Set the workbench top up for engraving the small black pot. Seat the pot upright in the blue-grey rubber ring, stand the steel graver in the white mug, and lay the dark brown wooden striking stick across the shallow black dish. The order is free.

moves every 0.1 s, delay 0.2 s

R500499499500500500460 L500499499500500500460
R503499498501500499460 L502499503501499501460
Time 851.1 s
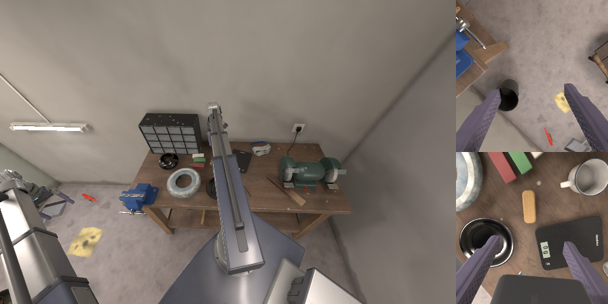C548 R479680435500600500560500580080e484617410 L309680320500600500440500420080e329617304

R509499496502500498460 L505499508502498501460
R520498493505501496500 L512499519504496502460
R531497489507502493460 L518498529507493504467
R541496485510502490462 L524497541510490505500
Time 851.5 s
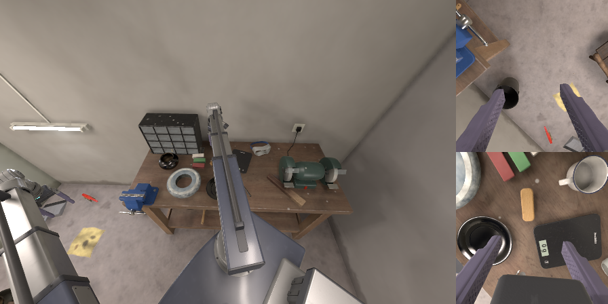C548 R482680435502600502560498580072e485617409 L310680322499600501442501419065e330617305

R550493482511502487500 L529495548512488505500
R555490480512502486500 L531494554514487504500
R556487480512502485500 L532493554515486503500
R556485480512501485500 L532491554515486501500
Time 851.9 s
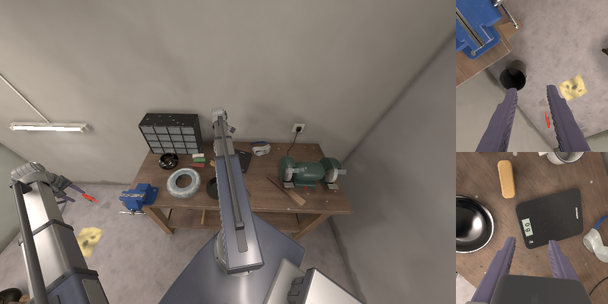C548 R498678429516598514560479577036e491617397 L320679339492599514453509412037e342617312

R557482480512501484500 L532490554516486500500
R556480480511501484500 L531488554516487499500
R554478480510501484500 L531487554517487498500
R553476480509501483500 L532486554517487496500
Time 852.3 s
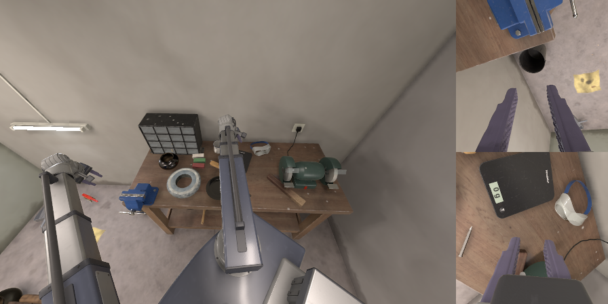C548 R521673422535589529555455571030e499617380 L332676360486594531470526408037e356617321

R553474480508501483500 L532485552517487495500
R549474481507502484500 L531484551517488493500
R543476483505501485500 L530483550517488492500
R532481487503501488500 L529483548516489491500
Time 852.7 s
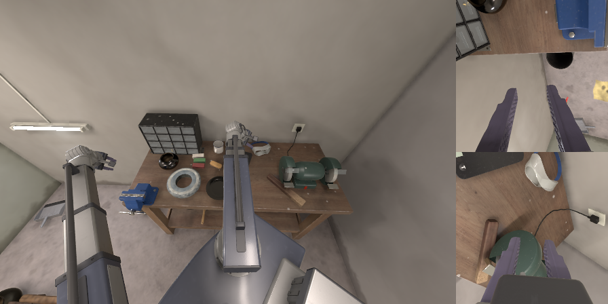C548 R542664414554575539544436563030e507617366 L345671382483586549489547413037e368617330

R521486491502501492500 L529482547516489491500
R511491495 L528482546515489490500
R504495497501500498500 L527481545515490489500
R501497499500500499500 L527481544515491487500
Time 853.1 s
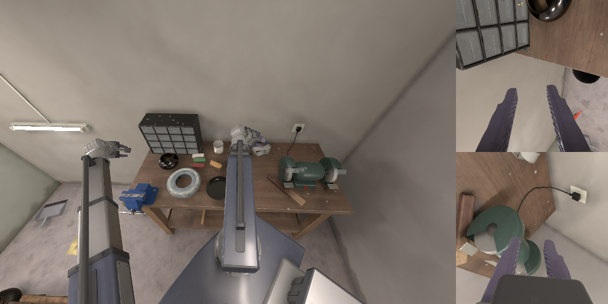C548 R553658410564565541535428560030e512617359 L356664401484576563508565424037e378617339

L526481543515491486500
R499499499 L526481541514491486500
L525480539514491486500
L525480538514492485500
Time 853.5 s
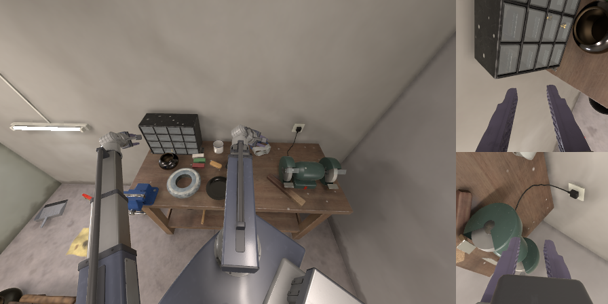C548 R554657410565564541534428560030e512617359 L367658419487565575530575440037e385617348

L523480537513492484500
L521482534512493484500
L519484530510494486500
L514487522508496489500
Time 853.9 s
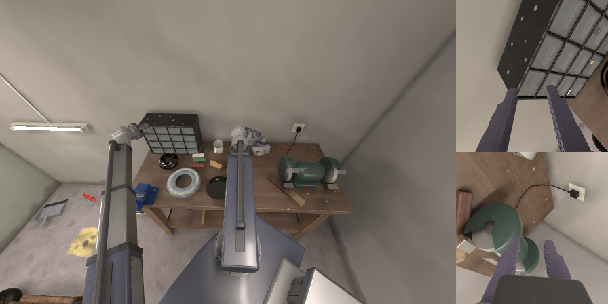C548 R554657410565565541534428560030e512617359 L376651434490554584551575458037e392617357

L510490515506497492500
L504493507504499495500
L502496502
hold
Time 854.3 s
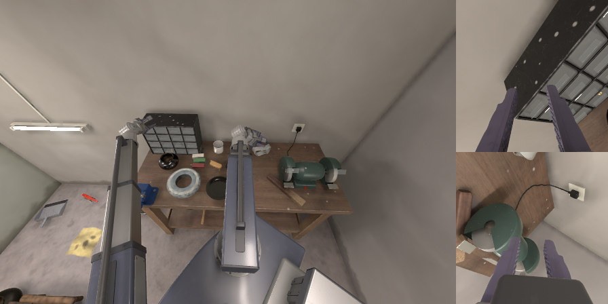C548 R554658410565565541534428560030e512617359 L382646443492547588564570468037e395617364

hold
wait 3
L498499498
R499499498
hold
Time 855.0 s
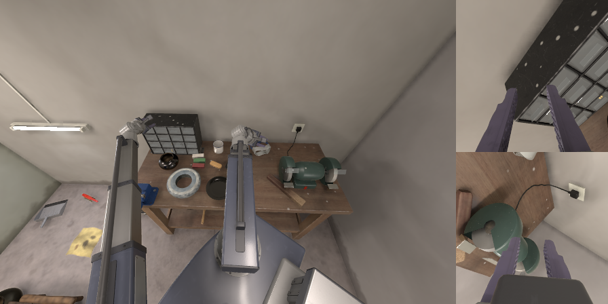C548 R554657410565565541534428560030e512617359 L382646443493546588564570469037e396617364

hold
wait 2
R499501499e499503499 L499502498e501503499
R499505499e499508499 L499506498e501508499
R499511499e500513499 L499511498e501513499
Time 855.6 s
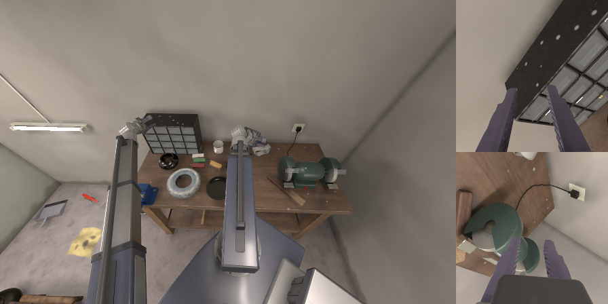C548 R554658409564565541534428560030e512617359 L382646443493546588564570469037e395617364

R500515499e500517500 L500515499e501517500
R500520499e500521500 L500520499e501521500
R500524498e501523500 L500525499e501523501
R499528498e501525501 L499528499e500525502
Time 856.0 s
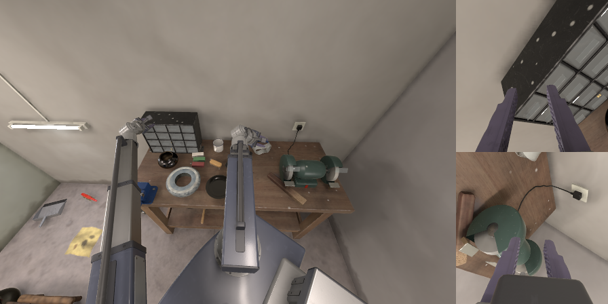C548 R554657409565564541534428560030e512616359 L382646443493546589564570469037e395616364

R499529499e501525501 L499529499e500525502
R499527499e501524502 L499528499e500524501
R499527499e501524501 L499527499e501524501
R499526499e500524500 L499526499e501524500
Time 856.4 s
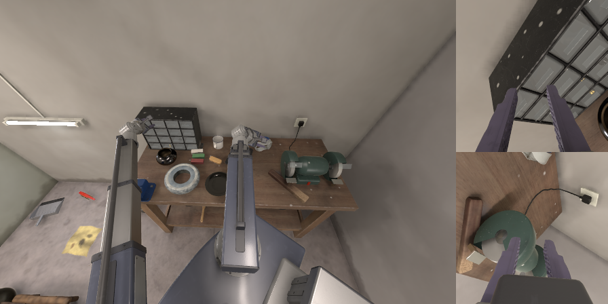C548 R554658409564566540535429560030e512616359 L382647443493547588564570468037e395616364

R499527499e501524501 L500527499e501524501
R500527499e501524500 L500527499e501524500
R500526499e501524500 L500526499e501524500
R500526499e500524500 L499526498e500524500
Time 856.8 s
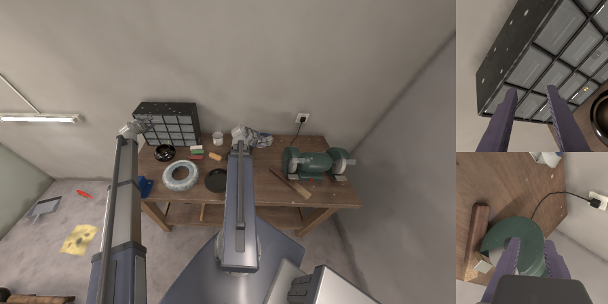C548 R554658409564566540535429561030e513616359 L382647443493548588564569467037e395616365

R499526499e500524500 L499526498e500524500
R499526498e500524500 L499526498e500524500
R499526499e500524500 L499526499e500524500
R499525499e500524500 L499525499e500524500
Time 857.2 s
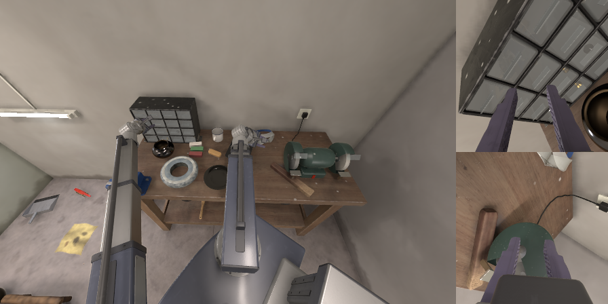C548 R554658409564566540535429561030e513616359 L382647443493548588564569467037e395616364

R499527499e500524501 L499527499e500524501
R500526499e500524500 L500526499e501524500
R500526499e501524500 L500526499e501524501
R500526499e500525500 L500526499e501525500
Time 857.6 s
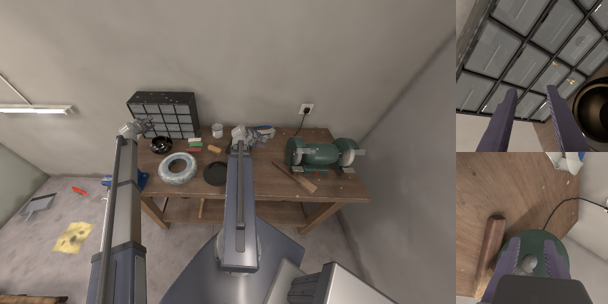C548 R554658409564566540535429561030e513616359 L382647443493548588564569467037e395616364

R499526499e500524500 L499526499e500524501
R499526499e500524500 L499526499e500524500
R499525499e500524500 L499525499e500524500
R500525499e500525499 L499525499e501525500
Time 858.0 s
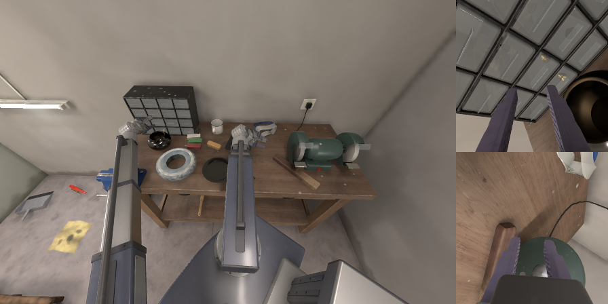C548 R554658409564566540535429560030e513616359 L382647443493548588564569468037e395616364

R500522499e499524499 L499522499e501524499
R499518499e498523498 L500518499e501523498
R499513499e498517499 L500513499e501517499
R499506499e499509499 L500507499e501509500
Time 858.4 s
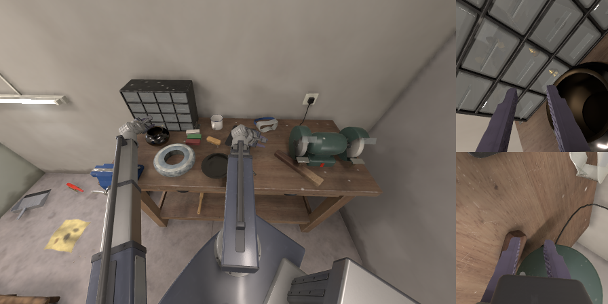C548 R554658409564565541535428560030e512616359 L382646443493547588564570468037e395616364

R500501499
hold
hold
hold
L498502500499500500500
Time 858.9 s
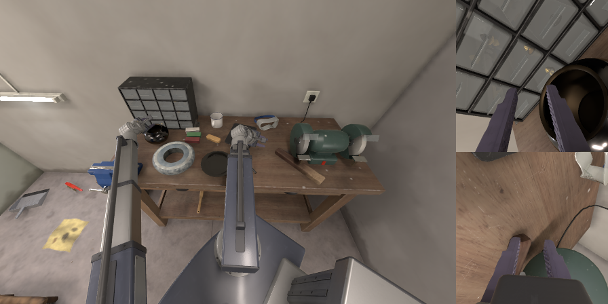C548 R554657409565564541534428560030e512617359 L382646443493546588564570469037e395617364

L498505501497500500500
L496510503495500500500
L496514505492500500500
L494519507489500500500
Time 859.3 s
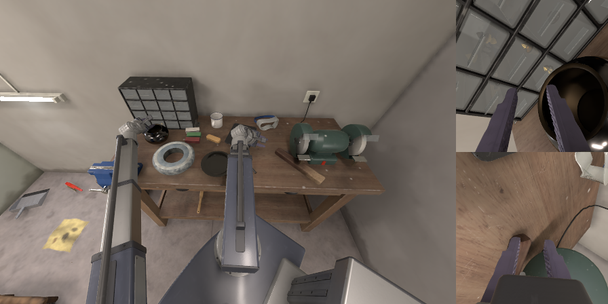C548 R554657409565564541534428560030e512617359 L382647443493548587564569467037e395617365

L494521507488500499500
L493521507488500499500
L495518506489500498500
L496513504492500498500
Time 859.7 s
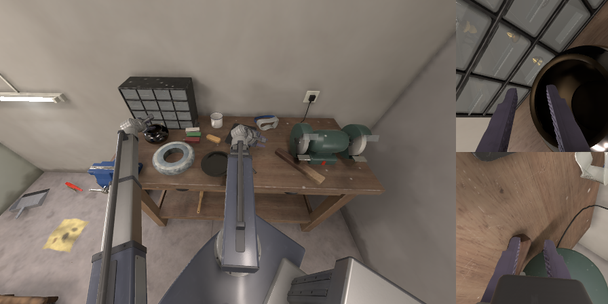C548 R554657409565564541534428560030e512617359 L379655446493560579564563457037e393617372

L497508502495499499500
hold
L500500500499500500500
L500499499
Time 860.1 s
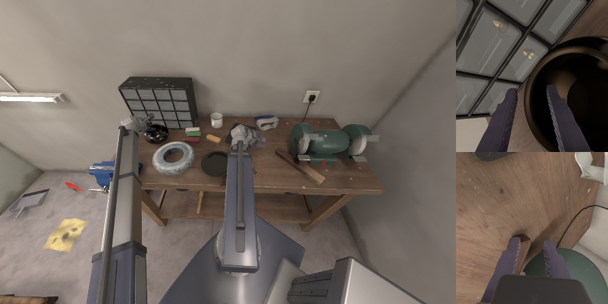C548 R554657409565564541534428560030e512617359 L378660448494568573566558451037e391617379

L499499499500500500464
hold
hold
hold
hold
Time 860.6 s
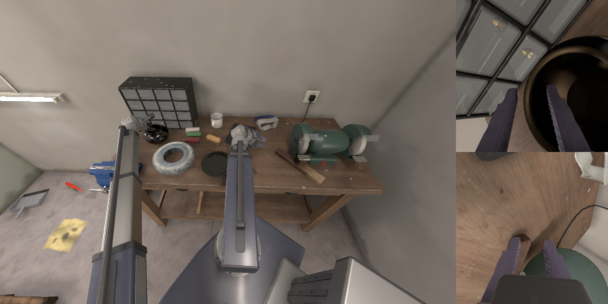C548 R554657409565564541534428560030e512617359 L378660448494569572566557451037e391617379

hold
hold
hold
hold
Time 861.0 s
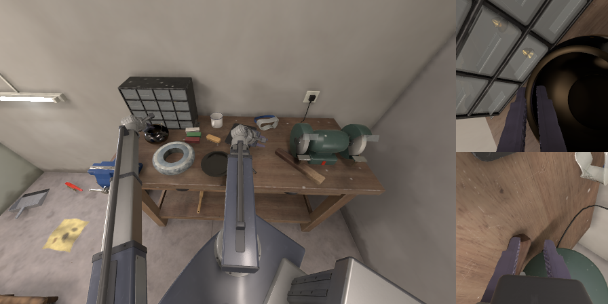C548 R554657409565564541534428560030e512617359 L378660448494569572566557451009e391617379

L500499499
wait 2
R499496499 L500497499
R499490499e500492499 L500491499e499492500
R500481498e500483500 L500481499e499483500
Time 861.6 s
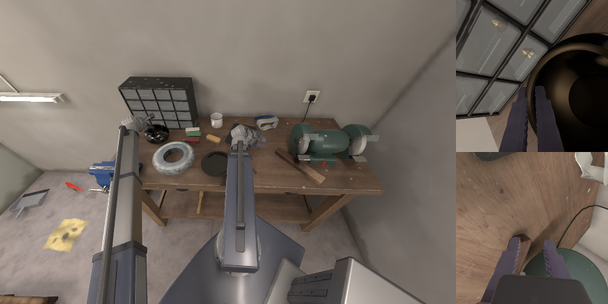C548 R554657409565564541534428560030e512617359 L378660448493569572565558451008e391617379

R500473498e499477499 L500473499e499477499
R500468498e498475499 L500467498500500499500e499475497
R500467499e498475499 L499467498e499475496
R500469499e499476499 L499468498e499476497
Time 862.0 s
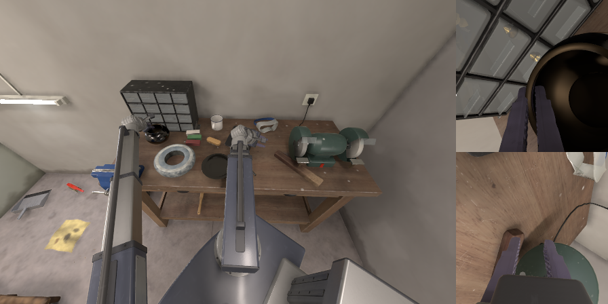C548 R554657409565564541534427560030e512618358 L378660448494568573565558452008e391618379

R500471499e500476500 L500471499e500476500
R500476499e501476502 L500477499e500476503
R500485499e502483502 L500485499e500483504
hold
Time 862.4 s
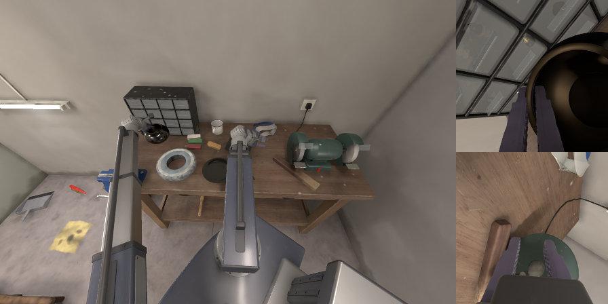C548 R554657409565563541533427559030e512618358 L378659448494567574566559452008e391618378

hold
hold
hold
R498499497499501500500 L504498494
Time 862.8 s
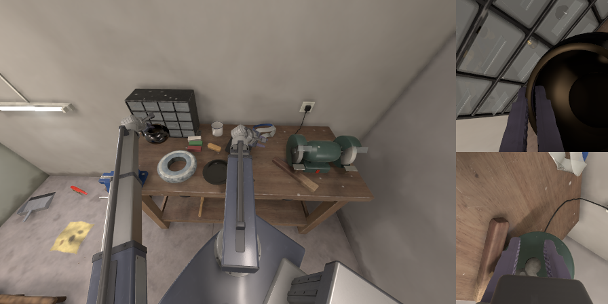C548 R554658409565565541534428560030e512617358 L378660448494568573566558451008e391617379

R497502496498503500500 L508498488
R495505494495505502500 L516499479
R493509491492507503500 L522499472
R490512488489510505500 L530498464
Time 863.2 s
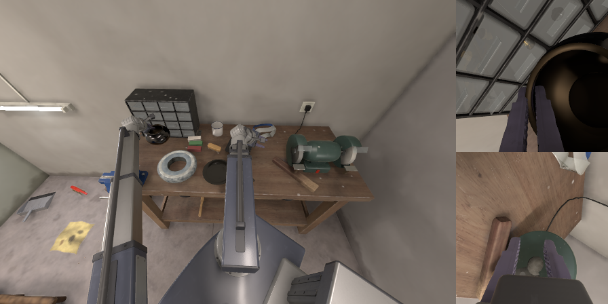C548 R553658409565566538536429561030e512617359 L380660446494568573566558452008e392617377

R488514486487512506500 L534498458
R487515486487512507500 L537499454
R486515485487512508500 L538499454499501499500
R485515485488512510500 L538499455
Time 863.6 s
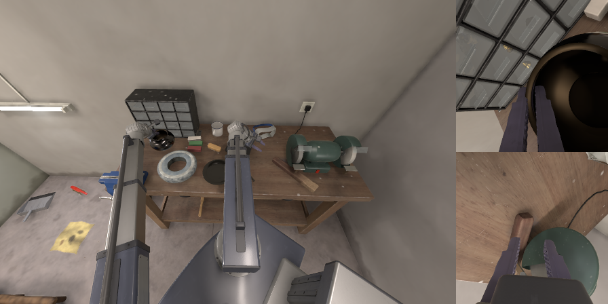C548 R549664404564574519549441565030e509617366 L392660432494568573566558452008e402617365

R484514486488512511500 L537499456499501499500
R484513486489512512500 L533499460
R484513486490511514500 L527499466499501499500
R482512486492510515500 L519499475
